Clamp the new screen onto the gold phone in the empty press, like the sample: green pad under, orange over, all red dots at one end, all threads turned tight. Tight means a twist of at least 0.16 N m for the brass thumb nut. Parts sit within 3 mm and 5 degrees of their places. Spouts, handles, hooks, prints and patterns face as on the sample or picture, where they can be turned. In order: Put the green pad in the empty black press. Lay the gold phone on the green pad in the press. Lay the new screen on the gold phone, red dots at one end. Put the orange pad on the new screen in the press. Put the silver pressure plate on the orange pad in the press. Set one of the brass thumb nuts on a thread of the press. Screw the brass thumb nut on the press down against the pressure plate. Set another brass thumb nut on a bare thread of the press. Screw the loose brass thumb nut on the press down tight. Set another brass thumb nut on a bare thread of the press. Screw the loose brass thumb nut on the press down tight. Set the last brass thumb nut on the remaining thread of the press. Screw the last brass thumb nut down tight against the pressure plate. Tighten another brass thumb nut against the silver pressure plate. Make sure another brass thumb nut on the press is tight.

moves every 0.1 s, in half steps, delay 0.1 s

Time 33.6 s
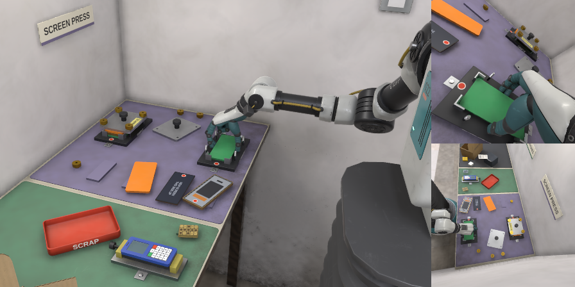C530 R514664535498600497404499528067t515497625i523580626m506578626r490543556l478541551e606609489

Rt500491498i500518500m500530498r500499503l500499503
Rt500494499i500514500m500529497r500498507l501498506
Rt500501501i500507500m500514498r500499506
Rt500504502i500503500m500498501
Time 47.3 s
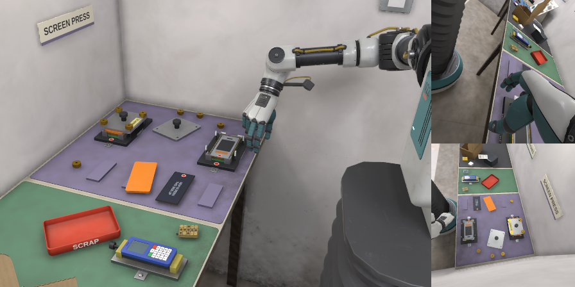C530 R542648514500600500454500411073t515503625i524591626m506590625r490540566l478539560e619576506

R525496478500464500500
R525498478500462500500
R525498478499462498500
R525498478499464498500
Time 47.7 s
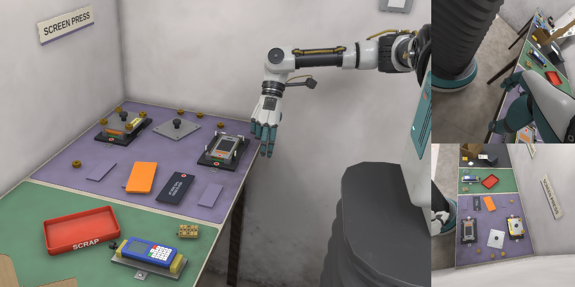C530 R547648510499600500477500403073t515503625i524591626m506590625r490540566l478539560e619577506

R525500478502464499500
R526500480502462499500
R526498480500464500500
R523500479500466500500
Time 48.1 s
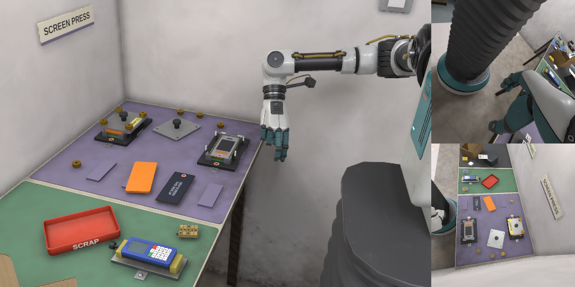C530 R553649505500600500509500400073t515503625i524591626m506590625r490540566l478539560e619580505

R522502482500468500500
R519502484499474498500
R513504486501480497500
R509506491500486500500
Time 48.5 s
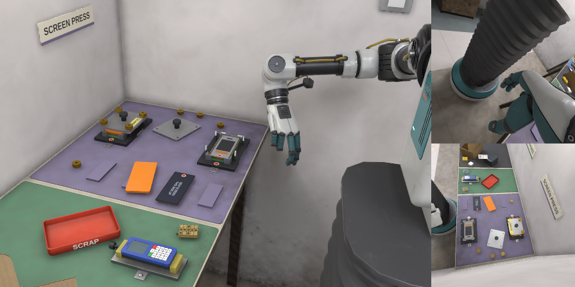C530 R557650502500600500529500404073t515503625i524591626m506590625r490540566l478539560e620582504

R505504493500492500500
hold
hold
R499496498500500500500
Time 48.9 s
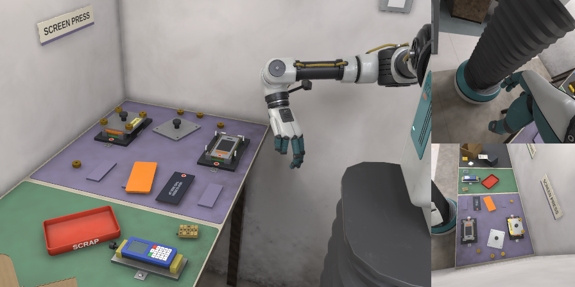C530 R558651501500600500535500406073t515503625i524591626m506590625r490540566l478539560e620585503

B500499503
R499498498 B499495510
B498490520
B497485531
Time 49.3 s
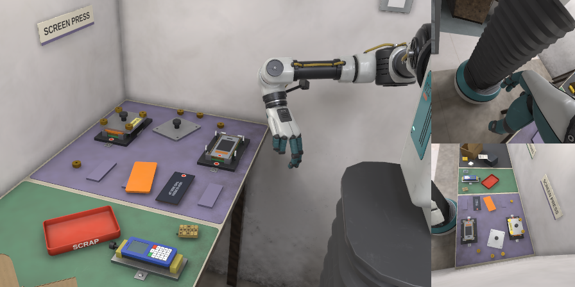C530 R555651501500600500538500408073t515503625i524591626m506590625r490540566l478539560e617585505

B496481541
B495477550
B494473557
B494470564
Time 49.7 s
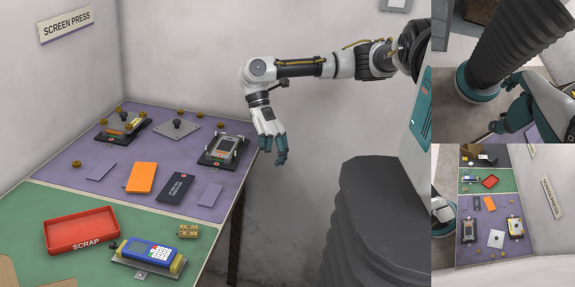C530 R543651503500600500551500414073t515503625i524591626m506590625r490540566l478539560e603585516

B494467570
B494465573
B494463577
B494462580
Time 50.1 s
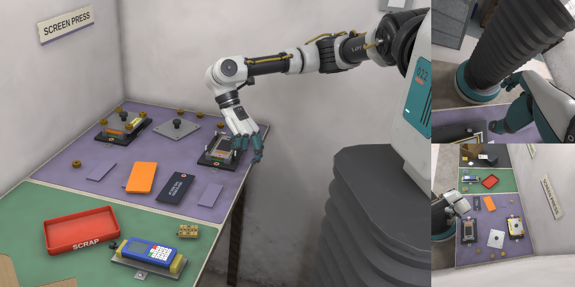C530 R523651502500600500569500428073t515503625i524591626m506590625r490540566l478539560e578585528

B494463579
B493463579
B493464576
B494467571
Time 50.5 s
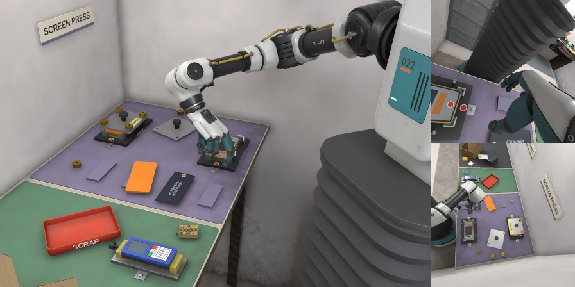C530 R502651497500600500584500446073t515503625i524591626m506590625r490540566l478539560e550585535

B495469566
B495471561
B495475553
B496479545
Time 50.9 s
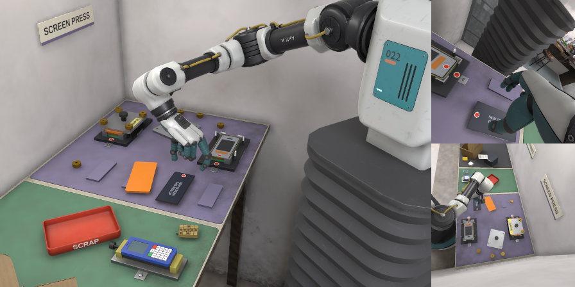C530 R487651489500600500593500463073t515503625i524591626m506590625r490540566l478539560e527585535

B497484535
B497489525
B498493516
hold
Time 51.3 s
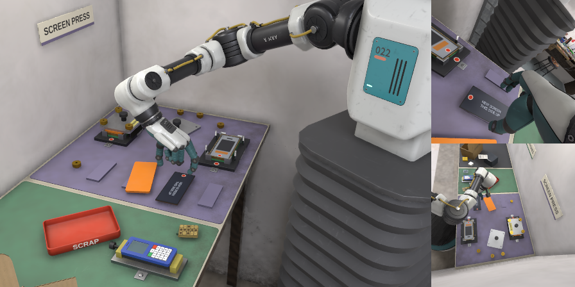C530 R481651484500600500596500471073t515503625i524591626m506590625r490540566l478539560e517585534

hold
R502500499 B500500500
R504510498
R504522498
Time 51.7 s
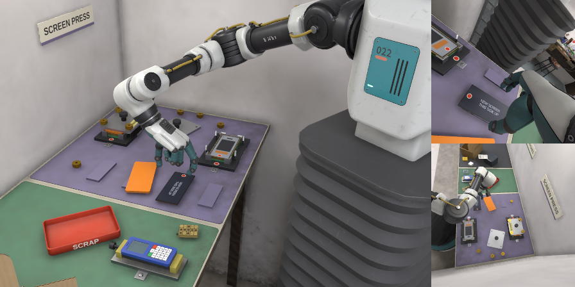C530 R481651484500600500596500471073t515503625i524591626m506590625r490540566l478539560e517585534

R503528496
R503530496
R503526496
R503518496
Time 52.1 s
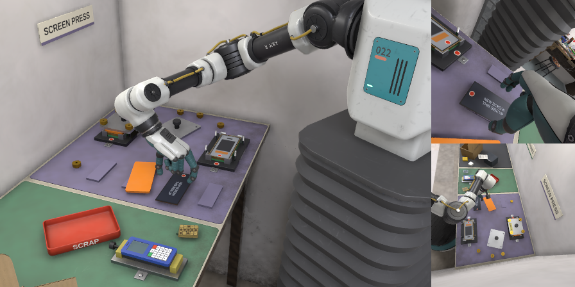C530 R482659483500600500596499471073t515503625i524591626m506590625r490540566l478539560e520594530

hold
R502500499
hold
hold
R502512499
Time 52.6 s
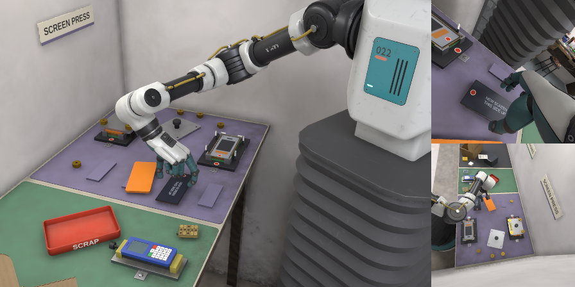C530 R482660483500600500596500471073t515503625i524591626m506590625r490540566l478539560e521596530

R502526499499500498500
R504528498
R501522497
R501514497
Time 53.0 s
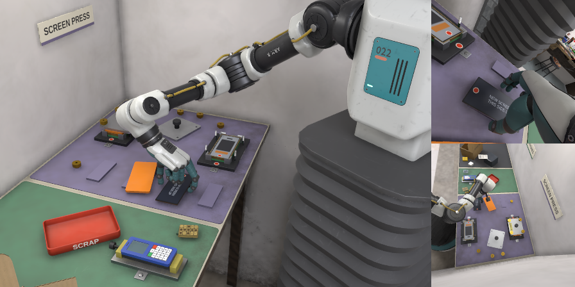C530 R482666483501600499596499471073t515503625i524591626m506590625r490540566l478539560e523602526

R502508499
hold
hold
R500502500t500504500i500496500m500495500
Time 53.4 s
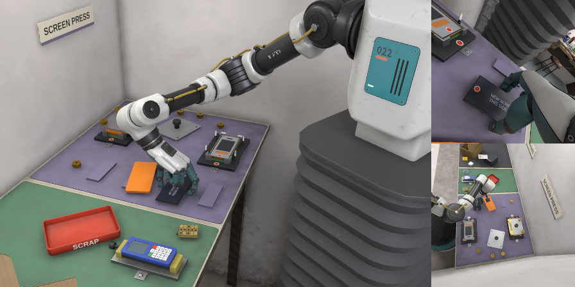C530 R482667483501600499596499471073t515503625i524591626m506590625r490540566l478539560e523602525

hold
Ri500496500
Rt500505500i500496500m500495500
Ri500496500m500495500
Ri500496500m500495500
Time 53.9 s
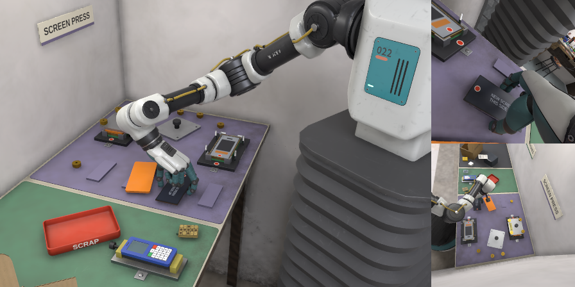C530 R482667483501600499596499471069t515503624i524586626m506588625r490540566l478539560e523603525

Rt501500500i500495500m500495500
Rm500495500
Ri500495500m500495500
Ri500495500m500495500
Rt500501500m500495500
Ri500495500m500495500
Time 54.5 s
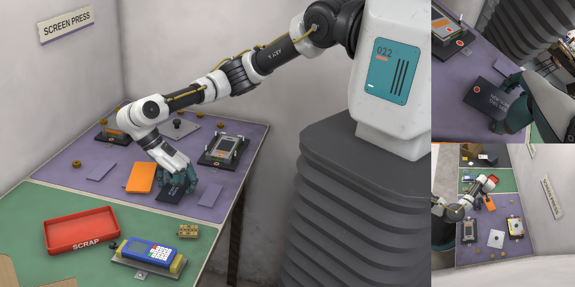C530 R482667483501600499596499471065t515503624i524583626m506583625r490540566l478539560e523603525

Rm500495500
Ri500495500m500495500
Rm500495500
Ri500495500m500499500
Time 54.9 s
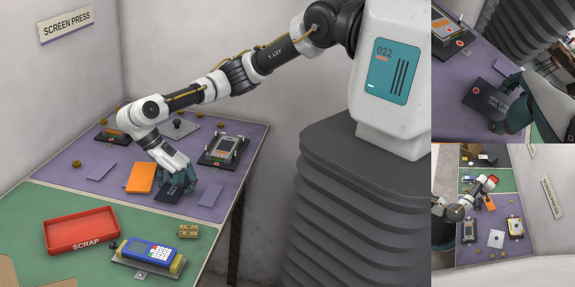C530 R482667483502600499596498471062t515503624i524580626m506579625r490540566l478539560e523603525

Ri500495500
Ri500494500
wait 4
Rt500503501i499499500
Rt501508500i499496499m500497499r500500499l501500499
Rt501512500i499494499m500495499r500500497l501500497
R502504499500500500500t501514500i499492499m500494499
R502502499r500500497l501500497
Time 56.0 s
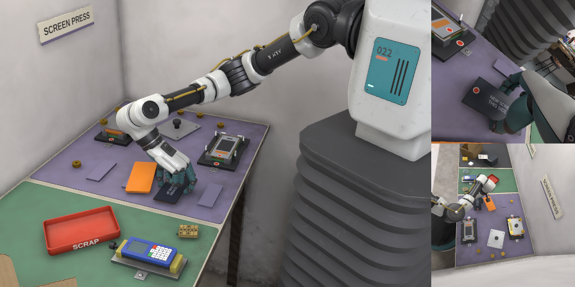C530 R482667483501600499596499471060t515504624i524579625m506578625r490540565l479539559e523603525

Rt501514500m500494499r500500497l501500497
Rm500494499r500500497
hold
Rr500500497l500500498
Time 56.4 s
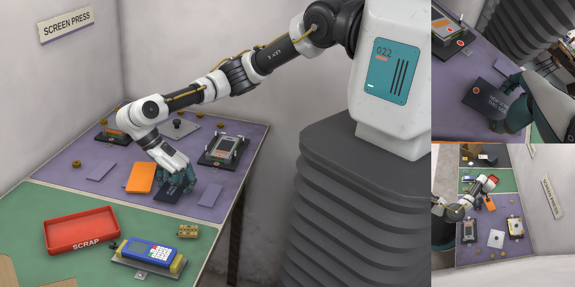C530 R482667483501600499596499471059t515504624i523578625m506578625r491540561l480539555e523603525

hold
R502498499
R502492499r499501498l500501499
R502480499
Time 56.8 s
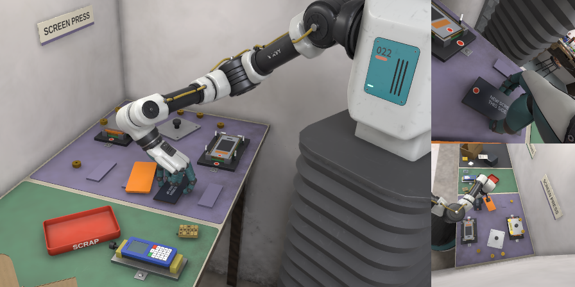C530 R482667483501600499596499471058t515505624i523578625m506578625r491540558l479539553e523603525

R501472497
R503480496r500501499l500501499
R504490498
hold
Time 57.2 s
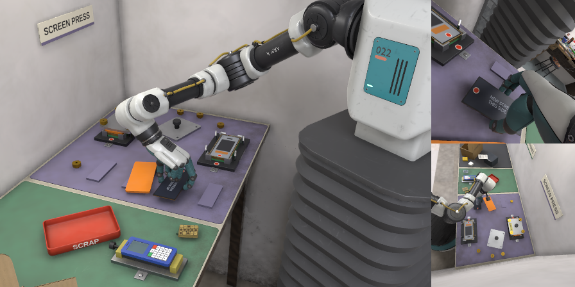C530 R482664483501600499596498471058t515505624i523578625m506578625r490541557l478541551e522599528

Rr500502499l500501499
R501494497
R500478496500502500500
R495460491500506500500
R490450480500518500500
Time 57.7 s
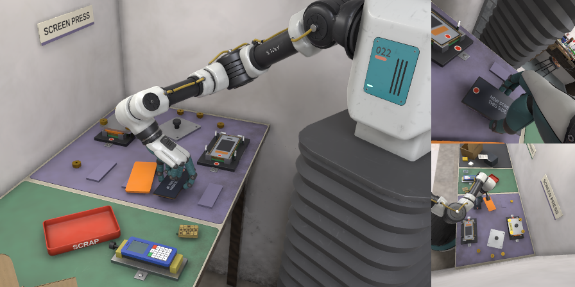C530 R482661483501600499595498470058t515505624i523578625m506578625r490543556l478542551e520595529

R482452469500528500500
R478462462502534499500
R477472460502536499500
R477482460500536500500
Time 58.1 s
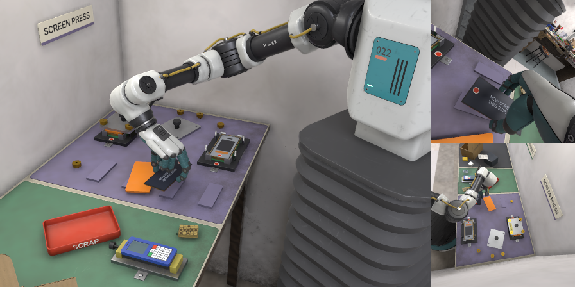C530 R477652476502600500587498450058t515505624i523578625m506578625r490543556l478542551e517591529

R478488462500536500500
R478490462500536500500
R480492465501536502500
R480494465499538503500t500513500i500494500
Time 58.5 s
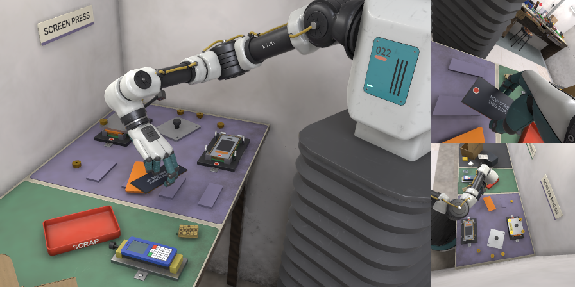C530 R473650469502600500572498431058t515505624i523578625m506578625r490543556l478542551e516593528

R482496466499536503500
R484498470500536500500
R485498472500536500500
R487498471500536500500
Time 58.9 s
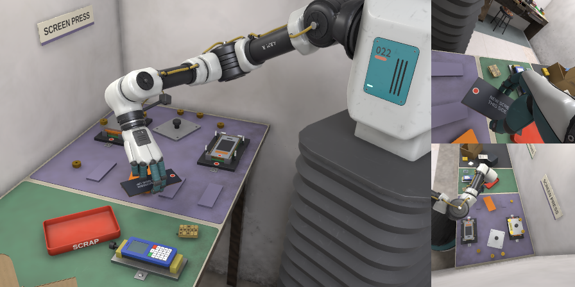C530 R468650462502600500547499412058t514505624i524578626m506578625r490543556l478542551e517594528

R488496472501536502500
R490498476501538502500
R493498479500538500500
R494496480500536500500
